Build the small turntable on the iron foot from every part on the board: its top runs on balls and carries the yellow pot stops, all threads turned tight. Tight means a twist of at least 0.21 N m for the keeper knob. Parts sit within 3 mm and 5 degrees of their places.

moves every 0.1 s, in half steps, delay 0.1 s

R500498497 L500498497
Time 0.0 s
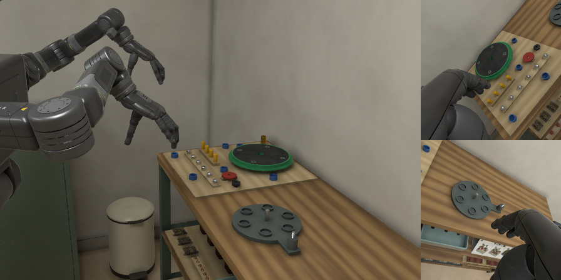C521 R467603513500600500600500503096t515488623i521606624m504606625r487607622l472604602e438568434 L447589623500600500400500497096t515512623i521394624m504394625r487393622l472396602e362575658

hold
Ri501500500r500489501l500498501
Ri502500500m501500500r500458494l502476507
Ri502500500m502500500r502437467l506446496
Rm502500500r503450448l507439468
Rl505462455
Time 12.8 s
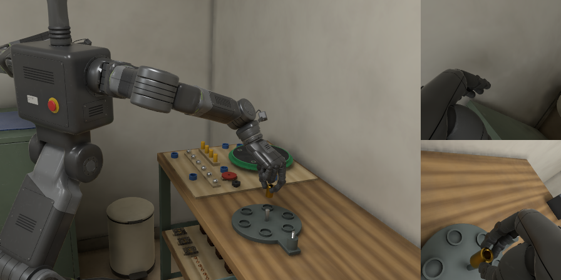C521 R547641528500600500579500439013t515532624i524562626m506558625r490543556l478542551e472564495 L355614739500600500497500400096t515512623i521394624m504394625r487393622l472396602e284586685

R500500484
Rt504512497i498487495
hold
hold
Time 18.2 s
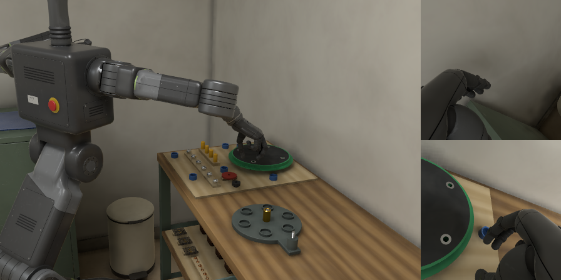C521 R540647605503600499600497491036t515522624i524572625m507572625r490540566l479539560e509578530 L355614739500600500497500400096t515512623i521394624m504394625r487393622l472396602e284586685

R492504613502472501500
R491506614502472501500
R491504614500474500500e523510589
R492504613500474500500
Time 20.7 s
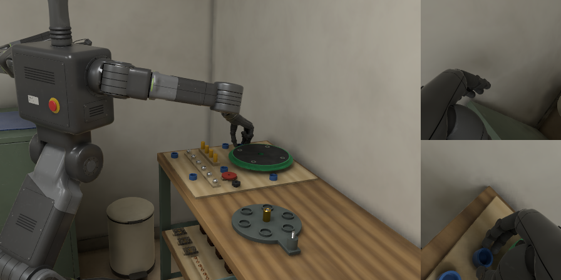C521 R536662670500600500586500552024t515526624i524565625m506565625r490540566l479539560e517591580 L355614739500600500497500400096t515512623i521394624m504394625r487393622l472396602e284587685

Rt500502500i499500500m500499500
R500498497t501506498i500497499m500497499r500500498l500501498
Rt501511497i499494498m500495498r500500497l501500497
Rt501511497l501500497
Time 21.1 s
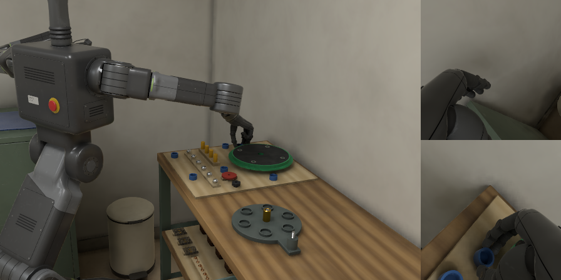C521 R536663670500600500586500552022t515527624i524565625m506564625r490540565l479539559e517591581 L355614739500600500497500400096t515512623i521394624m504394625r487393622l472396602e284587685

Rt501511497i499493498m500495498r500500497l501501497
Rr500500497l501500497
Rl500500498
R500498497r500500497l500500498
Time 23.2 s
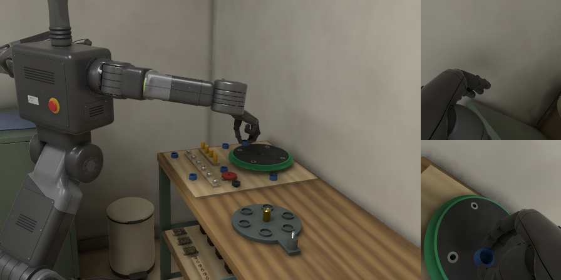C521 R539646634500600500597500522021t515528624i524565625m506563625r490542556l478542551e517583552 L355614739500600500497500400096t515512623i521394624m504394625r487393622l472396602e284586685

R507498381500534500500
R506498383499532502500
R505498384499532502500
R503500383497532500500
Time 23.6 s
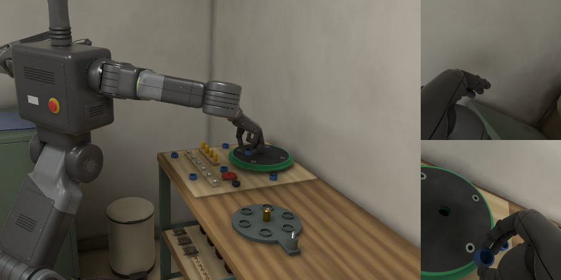C521 R540646610500600501600500500021t515528624i524565625m506563625r490542556l478542551e512580535 L355614739500600500497500400096t515512623i521394624m504394625r487393622l472396602e284586685

R500502383497534500500
R499502382500534500500
R498502384500534500500e448480428
R496502385500532500500e442484432
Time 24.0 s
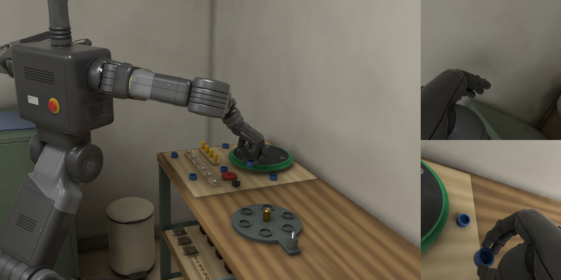C521 R540646587500600501597500476021t515528624i524565625m506563625r490542556l478542551e503575520 L355614739500600500497500400096t515512623i521394624m504394625r487393622l472396602e284586685

R492504387499532502500
R489506385499532502500
R488506386499534502500
R487506388500534500500e434482451
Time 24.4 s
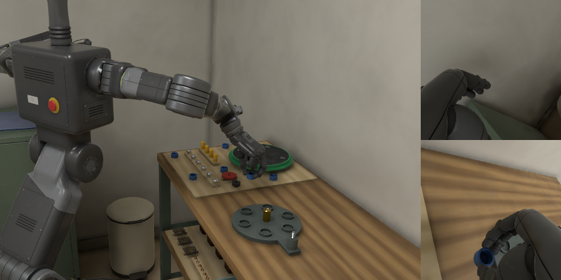C521 R538647563500600500589500455021t515528624i524565625m506563625r490542556l478542551e491571507 L355614739500600500497500400096t515512623i521394624m504394625r487393622l472396602e284586684

R486506392498534499500
R485506405498532499500
R486506423499532502500
R490506440499532502500
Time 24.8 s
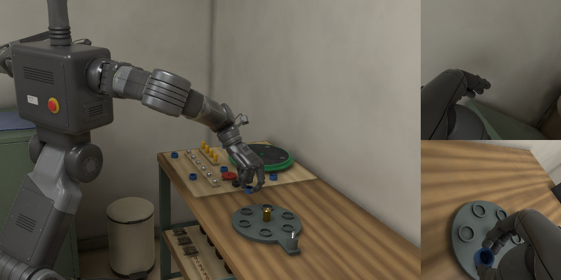C521 R534649542501600500577500436021t515528624i524565625m506563625r490542556l478542551e479567498 L355613739500600500497500400096t515512623i521394624m504394625r487393622l472396602e284586685

R493504461499526502500e485502490
R497500485500514500500
hold
hold
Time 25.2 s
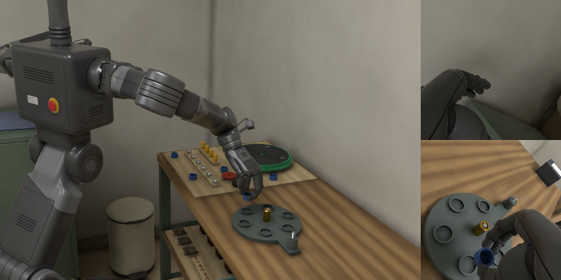C521 R533650535500600501566500425021t515528624i524565625m506563625r490542556l478542551e475567496 L355614739500600500497500400096t515512623i521394624m504394625r487393622l472396602e284586685

hold
hold
R502500504
R503500505
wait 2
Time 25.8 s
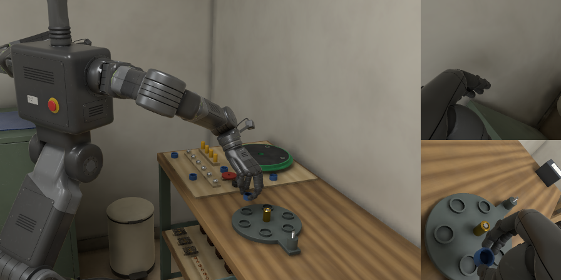C521 R533650536500600500566500425021t515528624i524565625m506563625r490542556l478542551e476567497 L355614739500600500497500400096t515512623i521394624m504394625r487393622l472396602e284586685

hold
R497514503500500497500
R496530502501500496500
R495542503502500494500
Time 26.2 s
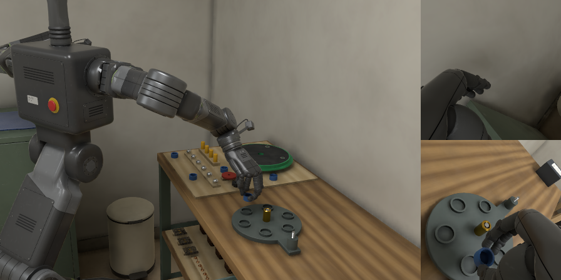C521 R533651536501600500566499425021t515528624i524565625m506563625r490542556l478542551e476567497 L355614739500600500497500400096t515512623i521394624m504394625r487393622l472396602e284586685

R497542503502500494500
R497536503
R500526503501500498500t501508498i500495498m499497499
R502514501t500503500i500498500m500499500
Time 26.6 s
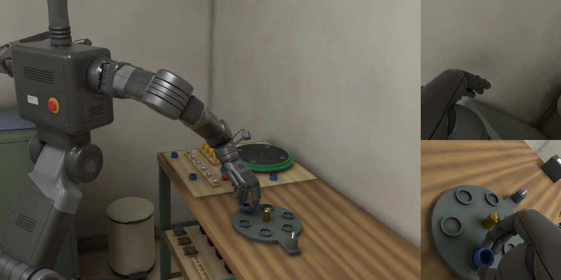C521 R532659536504600502566498425021t515528624i524565625m506563625r490542556l478542551e479568499 L355614739500600500497500400096t515512623i521394624m504394625r487393622l472396602e284586685

Rt500499500i500501500m500501500
R500500500t500499500i499502500e495504496
Rt500498500i500502500m500502500e495506496
Rt500498500i500503500m500503500
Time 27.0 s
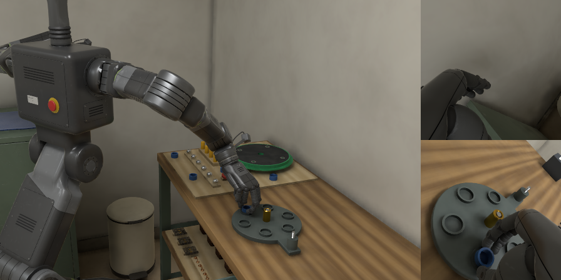C521 R532661536505600502566499425024t514526624i523566625m506565625r490542556l478542551e480568499 L355614739500600500497500400096t515512623i521394624m504394625r487393622l472396602e284586685

Rt500497500i500504500m500504500
Rm500504500r500498503l500499501
R502496504r500498506l501498505
R500480503m500502500r500499505l500498504
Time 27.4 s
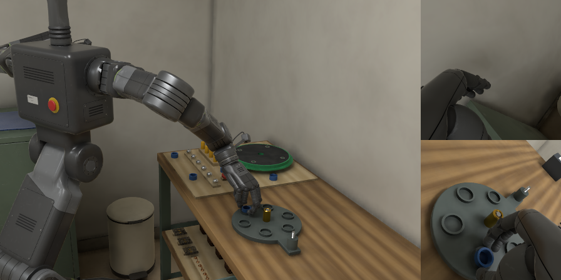C521 R532661536505600502566498425031t514523624i523570625m506569625r490541557l478541551e480569499 L355614739500600500497500400096t515512623i521394624m504394625r487393622l472396602e284586685

R501460506r500500503l501498506
R503442518r500500502
R508432538t501498500i500502500m500502500r500500502l501499504e495500496
R515444570500488500500r500500502e521510512
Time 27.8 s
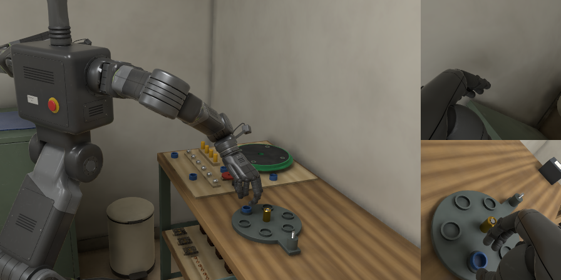C521 R533652538505600502566498425033t514523624i523571625m506571625r490540562l479539558e477567498 L355614739500600500497500400096t515512623i521394624m504394625r487393622l472396602e284586685

R522468599499474502500r500500502l500500501e550518531
R525486614499466502500r500500502
R524492618499464502500r500500502
R514496618498464499500
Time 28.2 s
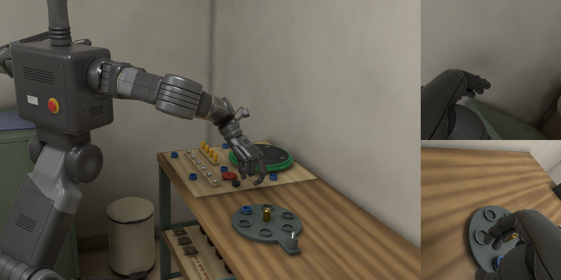C521 R537646557504600502578499438036t515521624i523572625m506572625r490540565l479539559e486570503 L355614739500600500497500400096t515512623i521394624m504394625r487393622l472396602e284587685

R507500620498464499500
R499502621500466500500
R494502620499466502500
R490502619499466502500
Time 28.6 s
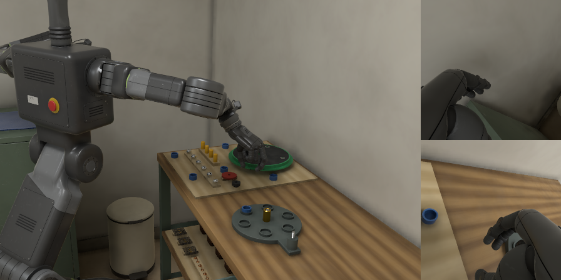C521 R538646581503600502591498458036t515521624i523573625m506572625r490540566l479539559e499574515 L355614739500600500497500400096t515512623i521394624m504394625r487393622l472396602e284586685

R487502619500464500500
R484504619500464500500
R481504620500464500500
R479504620500464500500e537518587
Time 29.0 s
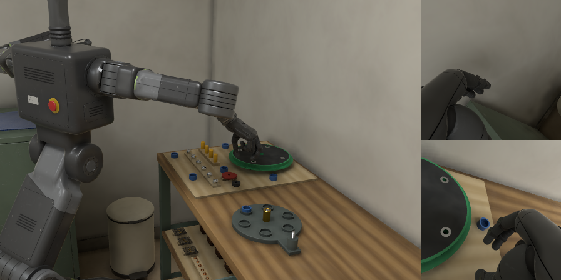C521 R536647605502600502598498482036t515521624i523573625m506572625r490540566l479539559e509578530 L355614739500600500497500400096t515512623i521394624m504394625r487393622l472396602e284586685

R478506617500466500500e531514588
R475506617500466500500e527510590
R475506615499466502500
R475504615499464502500
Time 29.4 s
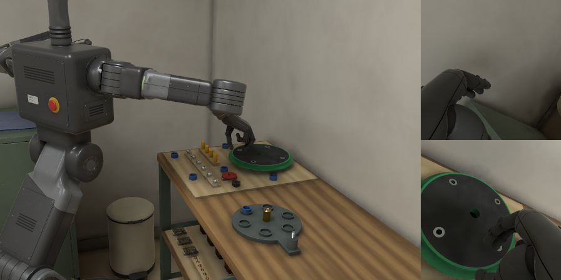C521 R531649629501600501600499506036t515521624i523573625m506572625r490540566l479539559e516582548 L355614739500600500497500400096t515512623i521394624m504394625r487393622l472396602e284586684

R475504615500464500500
R474506613500466500500
R475506612500466500500
R477504603500466500500
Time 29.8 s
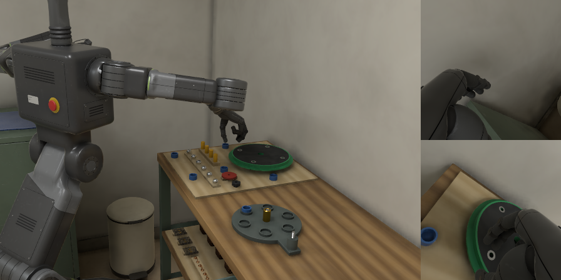C521 R526650652500600500595500530036t515521624i523573625m506572625r490540566l479539559e519584566 L355614739500600500497500400096t515512623i521394624m504394625r487393622l472396602e284586685

R480504590500464500500
R484502570500464500500
R488500549500466500500
R493498528502478501500
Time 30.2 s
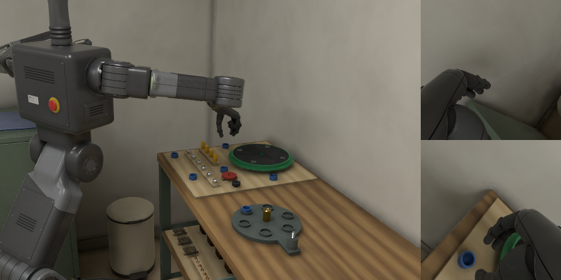C521 R522651669500600499585500553036t515521624i523573625m506572625r490540566l479539559e518586579 L355614739500600500497500400096t515512623i521394624m504394625r487393622l472396602e284586685

hold
hold
hold
hold
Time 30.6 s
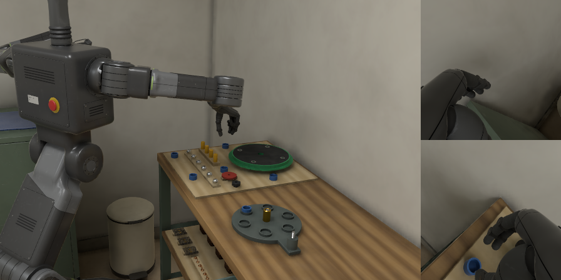C521 R522651672500600500581500559036t515521624i523573625m506572625r490540566l479539559e517586581 L355614739500600500497500400096t515512623i521394624m504394625r487393622l472396602e284586685

hold
R501500496
R501500493
hold
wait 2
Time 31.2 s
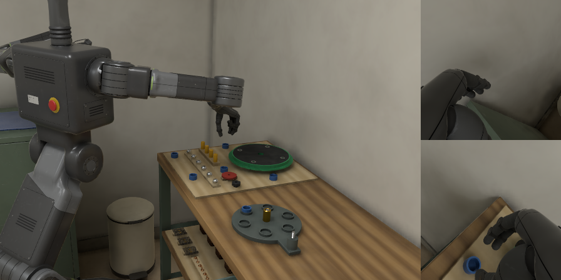C521 R522651671500600500581500559036t515521624i523573625m506572625r490540566l479539559e518586580 L355614739500600500497500400096t515512623i521394624m504394625r487393622l472396602e284586684

R501514496
R501530493
R501542493
R501544493t500503500i500497500m500498500
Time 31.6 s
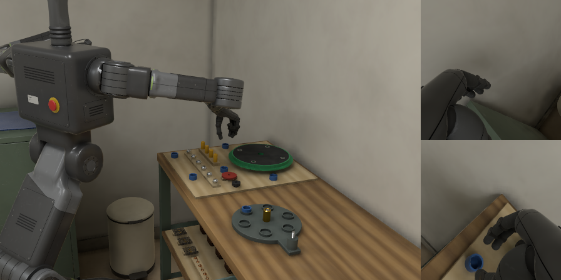C521 R522655671500600500581500559036t515521624i523573625m506572625r490540566l479539559e517587580 L355614739500600500497500400096t515512623i521394624m504394625r487393622l472396602e284586684

R501538496t500505500i500495500m500492500
R500530497i500495500m500494500
R500514500t500504500i500495500m500496500
Rt500504500i500495500m500496500
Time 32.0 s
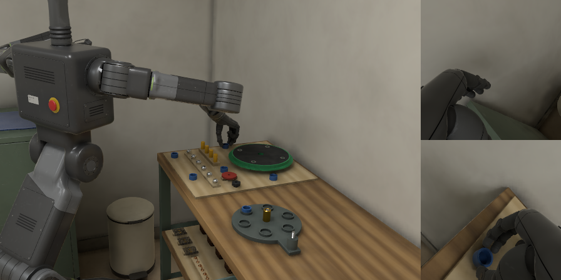C521 R522662670500600500581500559026t515526624i523568625m506566625r490540566l479539559e517590581 L355614739500600500497500400096t515512623i521394624m504394625r487393622l472396602e284586684

Rt500504500
Rt500502500i500499500m500500499
Rt501507498i499497499m500499499r500500498l500501499
Rt501512496i499495498m500497498r500500497l501500497
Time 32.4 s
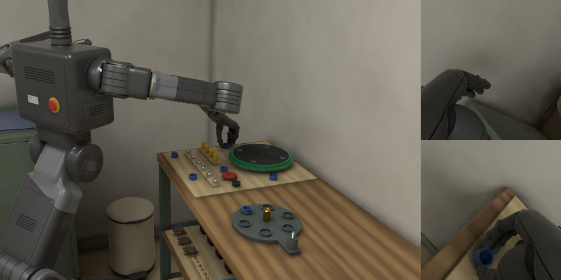C521 R522663670500600500581500559023t515527625i524566626m506565625r490540566l479539559e517591581 L355614739500600500497500400096t515512623i521394624m504394625r487393622l472396602e284586685

Ri499494498m500496499l501500497
R501488498t501511497i499492498m500494499r500500497l501501497
R500470497r500500497l501500497
R502448491t500507499i500494499m500496499l500500498
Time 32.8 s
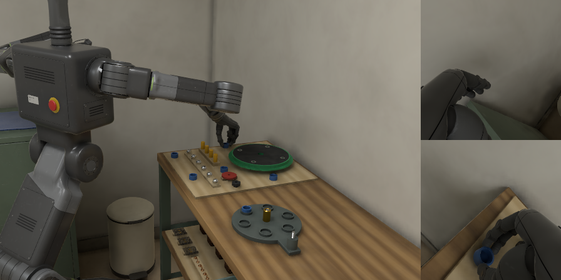C521 R522661670500600500581500559021t515529624i523566625m506564625r490540562l479540556e517591581 L355614739500600500497500400096t515512623i521394624m504394625r487393622l472396602e284586684

R505432478r500500497l500500498e509464474
R511432455500506500500l500500498
R517448423500514500500t501509498r500501497l500501498
R523468400500522500500
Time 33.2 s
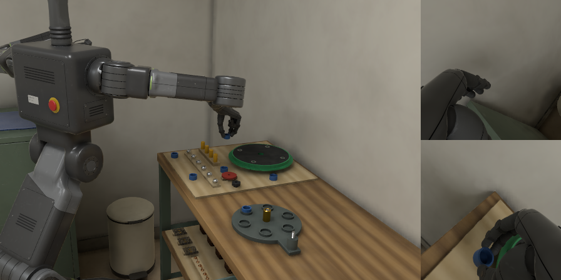C521 R523649664500600500583500556021t515528624i524565626m507563625r490540559l479539553e518585575 L355614739500600500497500400096t515512623i521394624m504394625r487393622l472396602e284586685

R528484388500526500500t502511497i499494498l500501499
R529494386500528500500t502512497m499496498r499501499l500501499
R526498387500528500500t502513497i498493498
R525498388499526502500t502510497i499494498l500501499
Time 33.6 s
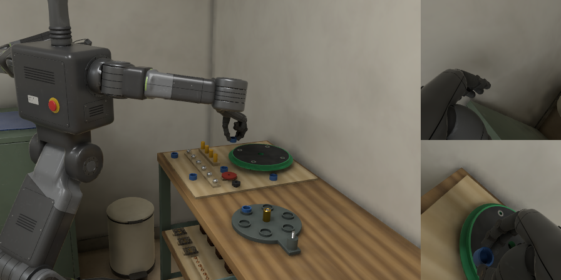C521 R528646642500600501591499541021t515528624i524565625m506563625r490542557l478541552e518582557 L355614739500600500497500400096t515512623i521394624m504394625r487393622l472396602e284586685

R527498390499526502500t502508498m500498499r500501499
R528498388497526500500t501508498
R526498387498526499500i499494499r500501499
R526500387500526500500
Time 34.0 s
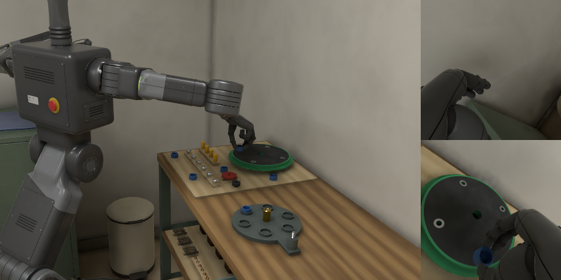C521 R533646620500600500597500523021t515528624i524565625m506563624r490542556l478542551e513580539 L355614739500600500497500400096t515512623i521394624m504394625r487393622l472396602e284586685

R525502388500528500500
R525502391499528502500
R524502390499526502500
R525502388500526500500e445486428
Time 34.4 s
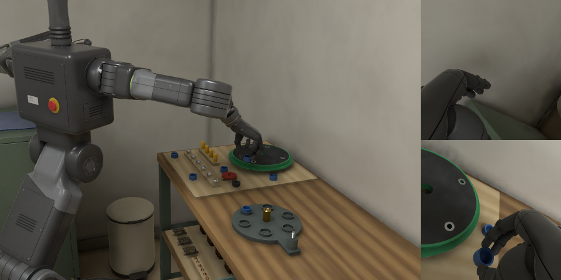C521 R538646597500600500600500504021t515529624i524565626m506563624r490543556l478542551e505576522 L355614739500600500497500400096t515512623i521394624m504394625r487393622l472396602e284586685

R524502390498526499500
R527504390498526499500
R525506388499526502500
R524506390499528502500
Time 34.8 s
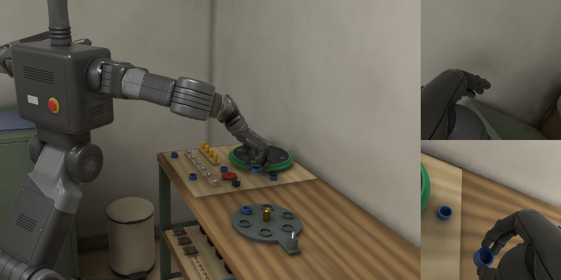C521 R543647574500600500599500487021t515529624i524565626m506563624r490543556l478542551e493573509 L355614739500600500497500400096t515512623i521394624m504394625r487393622l472396602e284586684

R524506393500528500500e449488461
R523506397498526499500e454494467
R521506409498526499500
R517504426500526500500
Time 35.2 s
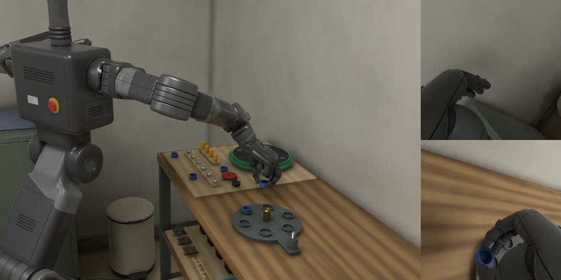C521 R547649552500600500595500468021t515529624i524565626m506563624r490543556l478542551e483570501 L355614739500600500497500400096t515512623i521394624m504394625r487393622l472396602e284586685

R513504443500526500500
R508502462500522500500
R504500483
hold
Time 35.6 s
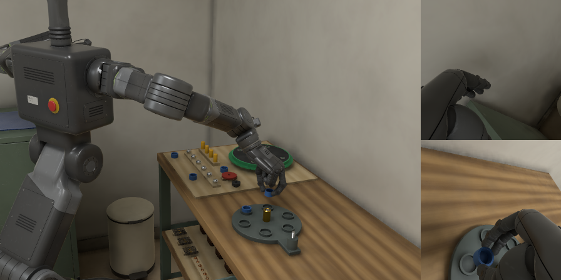C521 R549650541500600500588500453021t515529624i524565626m506563624r490543556l478542551e480569499 L355614739500600500497500400096t515512623i521394624m504394625r487393622l472396602e284587685

hold
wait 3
R501498506
R501498508
Ri498493498m501498500
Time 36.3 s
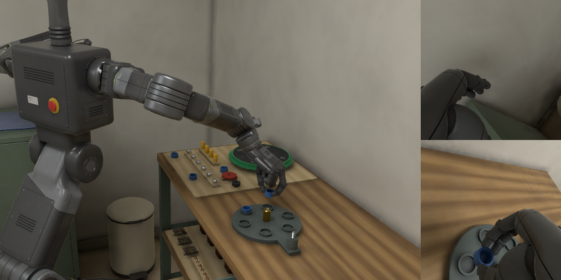C521 R549650541500600500588500453021t515529624i524565626m506563624r490543556l478542551e479569499 L355614739500600500497500400096t515512623i521394624m504394625r487393622l472396602e284587685

hold
hold
R499514502
R496530502501500498500
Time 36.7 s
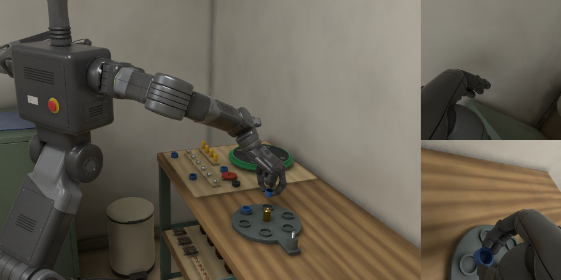C521 R549650542500600500588500453021t515528624i523565626m507564625r490543556l478542551e480569499 L355614739500600500497500400096t515512623i521394624m504394625r487393622l472396602e284587685

R496544502501500496500e509514505
R499544502501500496500
R500536503
R499526502t501506499i499495499m500498500
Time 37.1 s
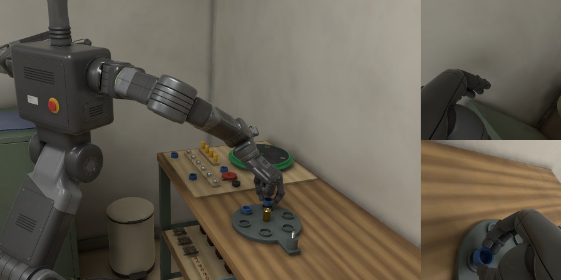C521 R549658542502600501588498453021t515528624i523565626m507564625r490543556l478542551e482571500 L355614739500600500497500400096t515512623i521394624m504394625r487393622l472396602e284586685

R499514502t500502500i500498500m500499500
Rt500499500i500501500m500501500
Rt500499500i500501500
R500500503t500499500i500502500m500502500
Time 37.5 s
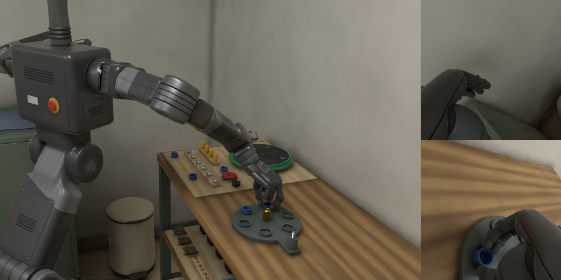C521 R549661542503600501588498453024t515527624i523566626m507564625r490543556l478542551e483571501 L355614739500600500497500400096t515512623i521394624m504394625r487393622l472396602e284586685

Rt500498500i500503500m500503500
Rt500496500i500504500m500505500
Rt500497500m500505500
Rm500504500r500499502l500499501
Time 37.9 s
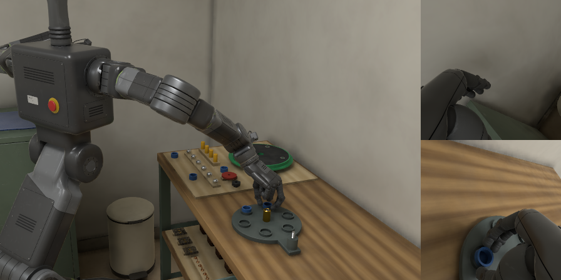C521 R549661542503600501588498453030t515524624i523570626m507568625r490543556l478542551e483571501 L355614739500600500497500400096t515512623i521394624m504394625r487393622l472396602e284586685

R502492501r500499504l500498504
R502476501l500499503
R501458506r500499506l501499505
R501440514
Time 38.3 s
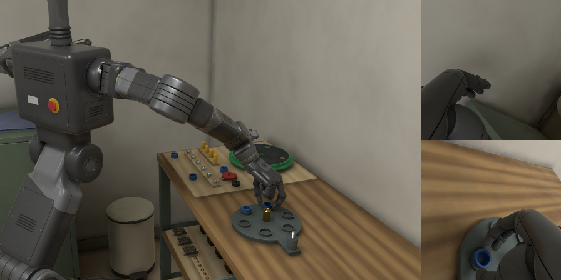C521 R549658542503600501588498453033t515523624i523571626m507571625r490542560l478540554e483571501 L355614739500600500497500400096t515512623i521394624m504394625r487393622l472396602e284586685

R506436531500498500500t500498500i500502500m500501500r500499505l500500503e492496494
R514448561500490500500l500500502e518508512
R521468588499482502500l500500502e543514530
R525488604499478502500r500500501e558516543
